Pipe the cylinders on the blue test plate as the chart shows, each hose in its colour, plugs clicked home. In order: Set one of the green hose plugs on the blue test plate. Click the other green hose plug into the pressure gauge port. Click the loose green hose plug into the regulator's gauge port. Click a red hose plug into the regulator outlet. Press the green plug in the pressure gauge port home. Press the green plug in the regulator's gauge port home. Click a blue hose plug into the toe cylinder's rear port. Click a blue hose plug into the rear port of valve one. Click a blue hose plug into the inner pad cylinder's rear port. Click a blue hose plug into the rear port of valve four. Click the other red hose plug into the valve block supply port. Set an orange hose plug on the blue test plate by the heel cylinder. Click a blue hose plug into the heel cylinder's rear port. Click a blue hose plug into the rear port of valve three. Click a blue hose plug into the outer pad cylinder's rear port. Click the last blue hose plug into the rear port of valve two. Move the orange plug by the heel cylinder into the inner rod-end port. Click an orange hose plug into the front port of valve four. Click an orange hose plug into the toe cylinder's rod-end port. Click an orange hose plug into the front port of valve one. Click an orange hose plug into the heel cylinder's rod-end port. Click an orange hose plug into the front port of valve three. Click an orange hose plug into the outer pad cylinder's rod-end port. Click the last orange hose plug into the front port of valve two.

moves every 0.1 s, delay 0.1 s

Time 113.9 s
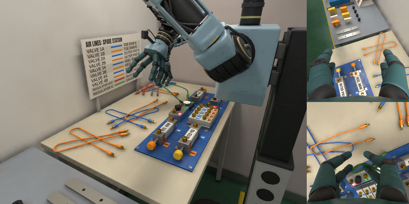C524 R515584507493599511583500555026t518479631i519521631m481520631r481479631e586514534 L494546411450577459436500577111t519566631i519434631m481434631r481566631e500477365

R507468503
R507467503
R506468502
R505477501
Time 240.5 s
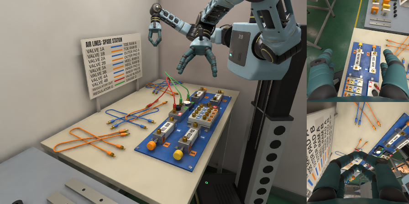C524 R506535572498594466600500493000t519496630i519506630m481505631r481495631e575520591 L545546426477576440406500535111t519566631i519434631m481434631r481566631e573477389

R510429495537485502500r500504497e507413468
R511426495540485503500e512419461
R512423495541484506500t500501499e515429459
R511423492540484507500e517441458
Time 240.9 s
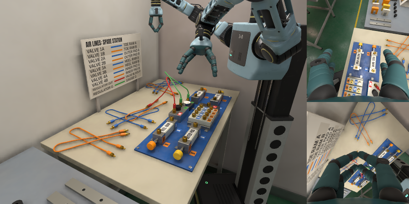C524 R508513571499600505599500511000t519494630i519508630m481506631r481494631e576492582 L545546426477576440406500535111t519566631i519434631m481434631r481566631e573477389

R505429480538484509500m500496498r500504498e512453458
R497440468535485509500
R489463457530486509500
R484484451525488508500t500502500i500497499
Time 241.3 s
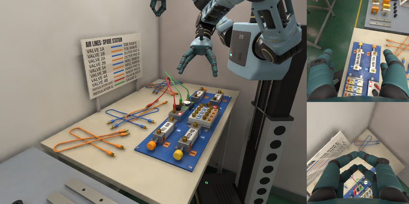C524 R510490567486588545596501529000t519494630i519507630m481506631r481493631e581475569 L545546426477576440406500535111t519566631i519434631m481434631r481566631e573477389

R483502453520490507500
R485509460515493507500m500497498
R489511469510494505500t500502499
R492509477506496504500
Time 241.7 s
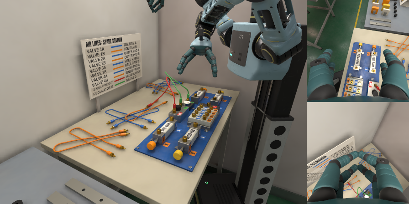C524 R504486552473572564592499540000t519494631i519508631m481506631r481493631e578471559 L545546426477577440406500535111t519566631i519434631m481434631r481566631e573477389

R495506485504497502500
R497504491
R499502495501499501500
hold
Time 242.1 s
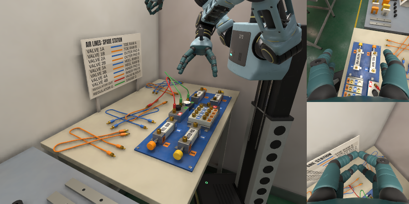C524 R501489546468567567590500543000t519494630i519508631m481506630r481493631e577471556 L545546426477577440406500535111t519566631i519434631m481434631r481566631e573477389

hold
hold
hold
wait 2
R502500501
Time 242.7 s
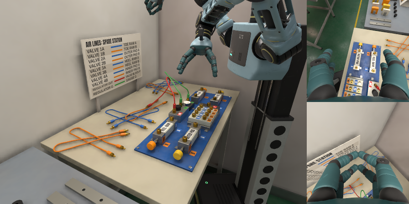C524 R501489546467567567590500544000t519494630i519508631m481506630r481493631e576471556 L545546426477577440406500535111t519566631i519434631m481434631r481566631e573477389

Rr500503498
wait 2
R501499500
hold
Rm500497499
Rt500498500i500501499m500503500r500498500
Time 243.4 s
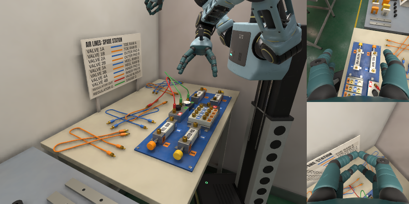C524 R501489546468567567590500544000t519494630i519508631m481506630r481493630e577471556 L545546426477577440406500535111t519566631i519434631m481434631r481566631e573477389

Rt500490501i500509500m500512501r500489501
Rt500485501i500514501m500518501r500483501
Rt500486501
Rt500492500m500509500r500491500
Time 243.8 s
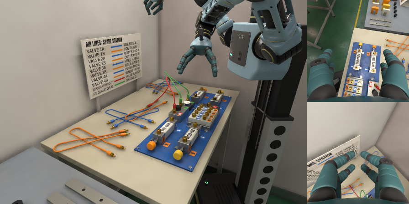C524 R501489546468567567590500544017t519484631i519516631m481518631r481482631e577471556 L545546426477577440406500535111t519566631i519434631m481434631r481566631e573477389

Rm500503500
Rr500499500
Rm500499500r500501500
hold
R502501500
R502506501499501499500m500499500r500501500
R502513503496502498500
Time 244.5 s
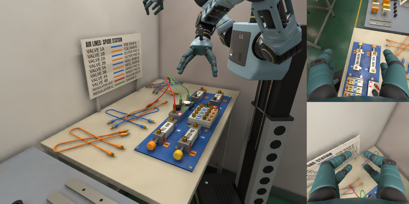C524 R501489546468567567590500544027t519478631i519521631m481523631r481478631e577471556 L545546426477577440406500535111t519566631i519434631m481434631r481566631e573477389

R502527507492504496500m500499500r500501500
R502540510487506494500m500499500
R502553514481509492500e492518523
R502561516475511491500e492523527
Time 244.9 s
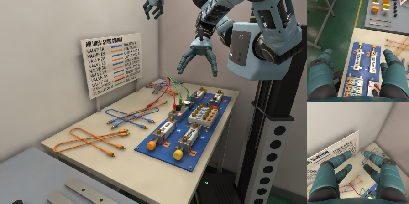C524 R501497547472573563592500540027t519478631i519521631m481522631r481478631e575473559 L545546426477577440406500535111t519566631i519434631m481434631r481566631e573477389

R502565517471513491500
R502565518469514491500
R502564519467515491500
R502563519466515492500
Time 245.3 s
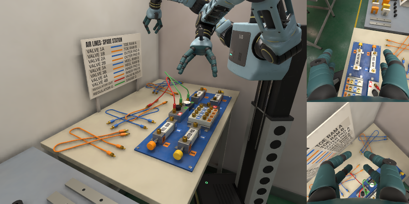C524 R502518552488590541596500527027t519478631i519521631m481521631r481479631e573482569 L545546426477577440406500535111t519566631i519434631m481434631r481566631e573477389

R502562520465515494500
R502562520464515496500
R502562521464515498500e514541536
R503562521464515499500
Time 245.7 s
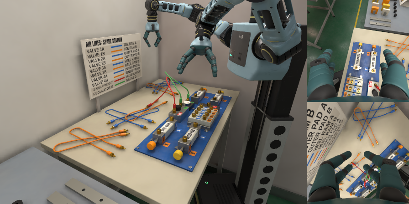C524 R502540558500600504599500510027t519478631i519522631m481521631r481479631e574495582 L545546426477577440406500535111t519566631i519434631m481434631r481566631e573477389

R503563522464515501500
R503565523465516502500
R504567523466515504500
R504569524467515505500
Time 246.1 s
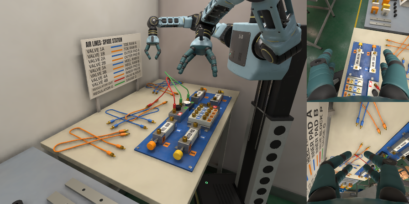C524 R502561564498593464600499493027t519478631i519522631m481521631r481479631e580509592 L545546426477577440406500535111t519566631i519434631m481434631r481566631e573477389

R505572524469514506500
R505573523472513507500
R505570520478511507500
R504564516483509506500
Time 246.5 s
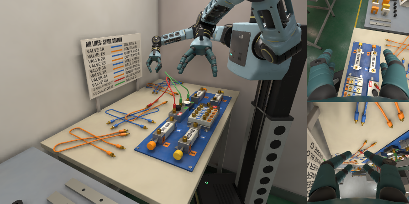C524 R503584571486574434598499478027t519478631i519522631m481521631r481479631e584523597 L545546426477577440406500535111t519566631i519434631m481434631r481566631e573477389

R503550510490506504500e487524490
R502535505e488518491
R501519501e492510494
R501509499e496504496
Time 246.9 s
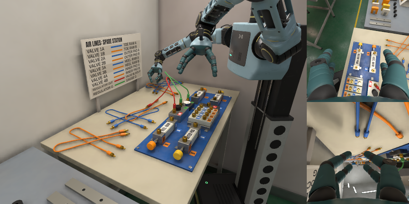C524 R504602576477562425595499470027t519478631i519522631m481521631r481479631e581532594 L545546426477577440406500535111t519566631i519434631m481434631r481566631e573477389

Re498502498
hold
hold
hold
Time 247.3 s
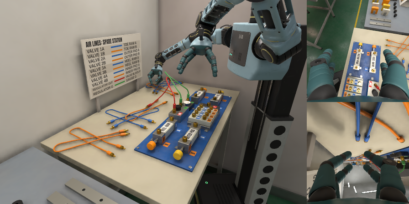C524 R504604576477562425595500470027t519478631i519522631m481521631r481479631e580534594 L545546426477577440406500535111t519566631i519434631m481434631r481566631e573477389

R501501498t500503499i500494498m500495499r500505499
R501505496t500511496i500482493m500483494r500517494
R500512494500501501500t500505499i500492498m500493498r500507498
R499519492t500512496i500481493m500482493r500518493
R498525492501502500500t500496502i500508503m500507503r500493503
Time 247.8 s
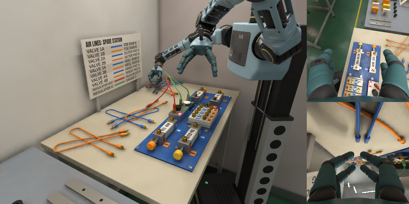C524 R504606575476561425595500470009t519486629i519511628m481511628r481489628e580534593 L545546426477577440406500535111t519566631i519434631m481434631r481566631e573477389

R498527492
R499523494
R500518496
R501512498
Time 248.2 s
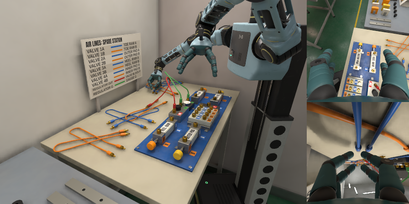C524 R503614573475562425595500469017t519483630i519516630m481516630r481484630e577539591 L545546426477577440406500535111t519566631i519434631m481434631r481566631e573477389

R502508499
Rm500501500
R501501499
Ri500501501
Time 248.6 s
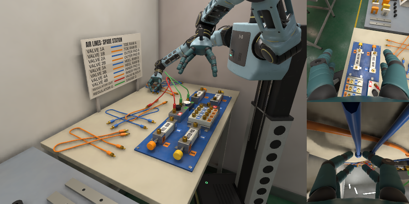C524 R503618573475562425595500468020t519482631i519518630m481518631r481482631e576541589 L545546426477577440406500535111t519566631i519434631m481434631r481566631e573477389

hold
hold
Rt500499501
hold
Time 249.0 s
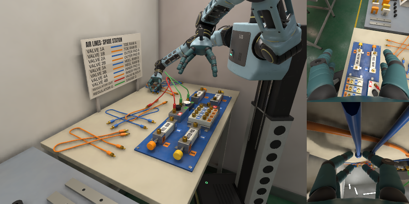C524 R503618573475562426595500468020t519482631i519518631m481518631r481482631e576541589 L545546426477577440406500535111t519566631i519434631m481434631r481566631e573477389

Ri500502500
Rt500505500i500496500m500495500r500505500
R502498499i500495500
R502497498t500506500
Rt500506500i500495500m500495500r500505500
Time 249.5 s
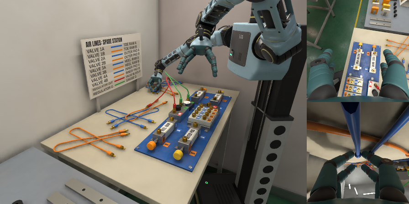C524 R503618573475562426595500468014t518485631i519515631m481515631r481486631e576541589 L545546426477577440406500535111t519566631i519434631m481434631r481566631e573477389

Rt500501500i500499500m500495500r500505500
R502498499
Ri500500499m500495500r500505500
Rm500495500r500505500
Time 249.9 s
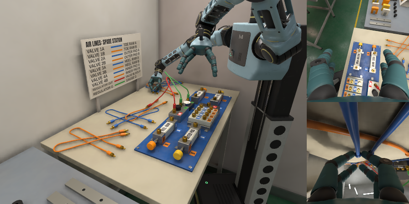C524 R503617573475562426595500468013t518486632i519515632m481510631r481490631e576541590 L545546426477577440406500535111t519566631i519434631m481434631r481566631e573477389

Rm500495500r500505500
Rm500495500r500505500
Rm500495500r500506500
R501496499m500494499r500506499
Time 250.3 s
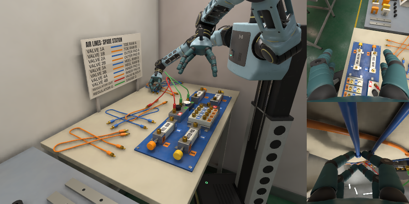C524 R503617573475562426595500468013t518486632i519516631m481507632r481494632e576541590 L545546426477577440406500535111t519566631i519434631m481434631r481566631e573477389

R501491499t500507497i500491497m500489495r500511495
R501475499t500521490i500471485m500470480r500529480
R502456500t500530482i500459471m500458464r500541464
R503433500t500529482i500459470m500459463r500541463
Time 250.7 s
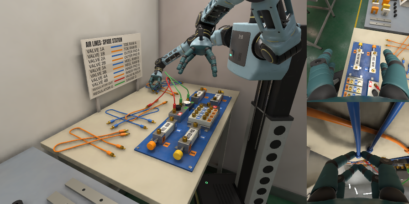C524 R503613573475562426595500468009t518489630i519514631m481505632r481495632e577539591 L545546426477577440406500535111t519566631i519434631m481434631r481566631e573477389

R505414501t500529481i500458467m500458461r500542461e530460521
R506403502t500530479i500456463m500456457r500543457
R506399502502498499500t500530480
R506401500510494497500
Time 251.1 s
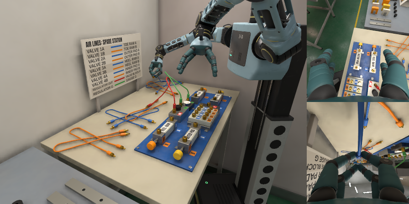C524 R504586574474563426595501468007t518491629i519514631m481505631r481496631e587527598 L545546426477577440406500535111t519566631i519434631m481434631r481566631e573477389

R505403499519490494500
R505407497528487493500
R505409495533485492500e475457483
R505412493537484493500e470451476
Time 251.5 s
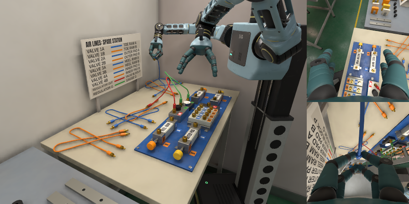C524 R505555574486578439598501478007t518491629i519514631m481505631r481496631e590518599 L545546426477576440406500535111t519566631i519434631m481434631r481566631e573477389

R507414492539483495500e470447470
R508417491540482497500e473446465
R509419491541482498500
R510420490542482500500
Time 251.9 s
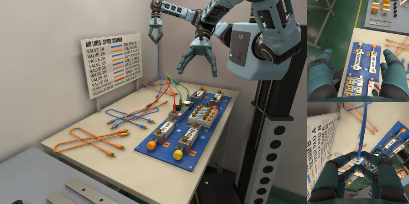C524 R507529573498597476600501498007t518491629i519514631m481505631r481496631e582502591 L545546426477576440406500535111t519566631i519434631m481434631r481566631e573477389

R510421490542482503500e493447459
R510421489542482505500e502448459
R509423487541483507500e508451459
R504430477539484508500e507458458
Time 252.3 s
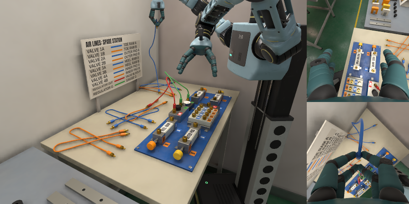C524 R510503571495598521598501519007t518491629i519514631m481505631r481496631e579485579 L545546426477576440406500535111t519566631i519434631m481434631r481566631e573477389

R497441465536485509500
R489463454531486509500
R484484449525488509500
R482501453519491508500
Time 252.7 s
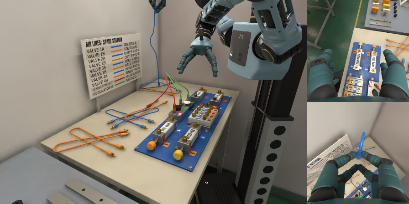C524 R508486561479581555593500535007t518491629i519514631m481505631r481496631e581473566 L545546426477577440406500535111t519566631i519434631m481434631r481566631e573477389

R485509461514493506500
R488511470510495505500
R492509478507496503500
R495505485504497503500
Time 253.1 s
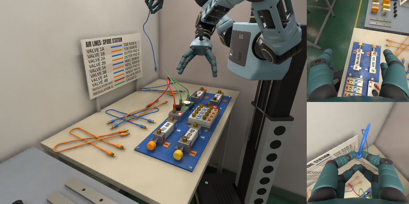C524 R502488548470569565591500543007t518491629i519514631m481505631r481496631e578471558 L545546426477577440406500535111t519566631i519434631m481434631r481566631e573477389

R498503490503498502500
hold
hold
R501500500
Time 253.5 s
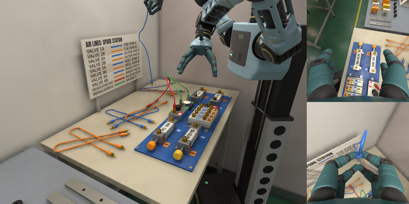C524 R501489545467566567590500544007t518491629i519514631m481505631r481496631e577471556 L545546426477577440406500535111t519566631i519434631m481434631r481566631e573477389

hold
hold
hold
hold
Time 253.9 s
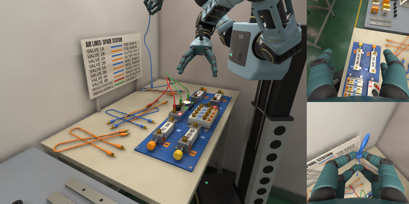C524 R501489545467566567590500545007t518491629i519514631m481505631r481496631e577471556 L545546426477577440406500535111t519566631i519434631m481434631r481566631e573477389

hold
hold
hold
hold
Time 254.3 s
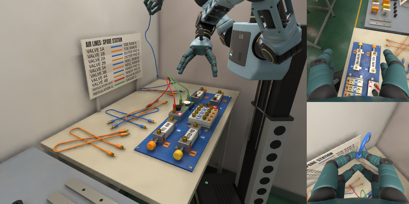C524 R501489545467567567590500545007t518491629i519514631m481505631r481496631e577471556 L545546426477577440406500535111t519566631i519434631m481434631r481566631e573477389

hold
hold
Rt500529481i500455462
hold
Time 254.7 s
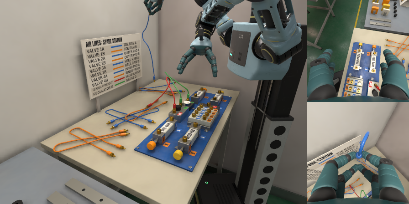C524 R501489545467567567590500545007t518491629i519514631m481505631r481496631e577471556 L545546426477577440406500535111t519566631i519434631m481434631r481566631e573477389

hold
hold
hold
hold
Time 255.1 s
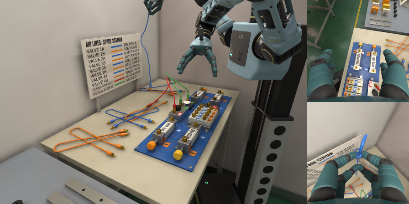C524 R501489545467567567590500545007t518491629i519514631m481505631r481496631e577471556 L545546426477577440406500535111t519566631i519434631m481434631r481566631e573477389

hold
hold
hold
hold
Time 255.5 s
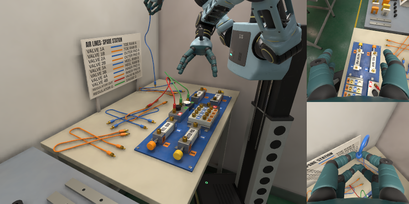C524 R501489545467567567590500545007t518491629i519514631m481505631r481496631e577471556 L545546426477577440406500535111t519566631i519434631m481434631r481566631e573477389

hold
hold
hold
hold
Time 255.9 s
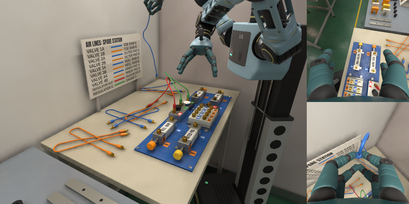C524 R501489545467567567590500545007t518491629i519514631m481505631r481496631e577471556 L545546426477577440406500535111t519566631i519434631m481434631r481566631e573477389

hold
hold
hold
hold
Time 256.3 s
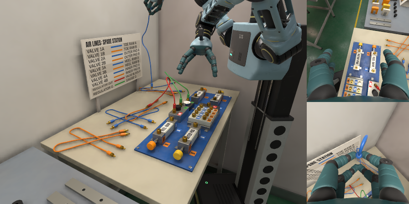C524 R501489545467567567590500545007t518491629i519514631m481505631r481496631e577471556 L545546426477577440406500535111t519566631i519434631m481434631r481566631e573477389

hold
hold
hold
hold
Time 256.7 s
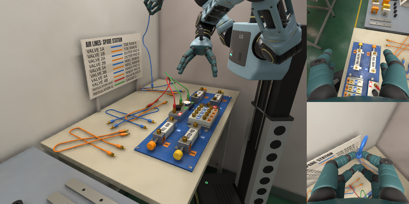C524 R501489545467566567590500545007t518491629i519514631m481505631r481496631e577471556 L545546426477577440406500535111t519566631i519434631m481434631r481566631e573477389

hold
hold
hold
hold
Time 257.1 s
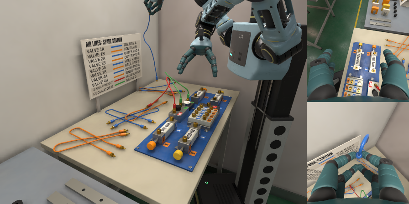C524 R501489545467567567590500545007t518491629i519514631m481505631r481496631e577471556 L545546426477577440406500535111t519566631i519434631m481434631r481566631e573477389

hold
hold
hold
hold
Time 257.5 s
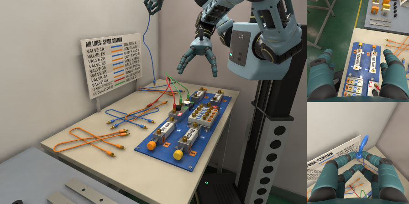C524 R501489545467567567590500545007t518491629i519514631m481505631r481496631e577471556 L545546426477577440406500535111t519566631i519434631m481434631r481566631e573477389

R503506499
R505514498
R508530496
R512545494e500506512
